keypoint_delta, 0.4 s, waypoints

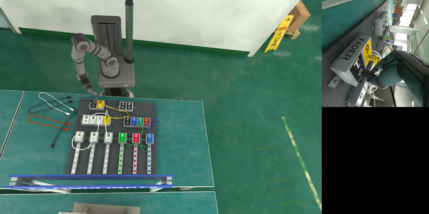R -335 1301 682, -13 65 -75, 98 -4 -20, 2, tips 13 28 104, 13 48 106, 6 38 52. Base. Camera 1366, 13 88 46, 99 -15 0

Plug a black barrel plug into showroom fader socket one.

R476508502548500491540500501t505532484i507468481m500500501 B500500500
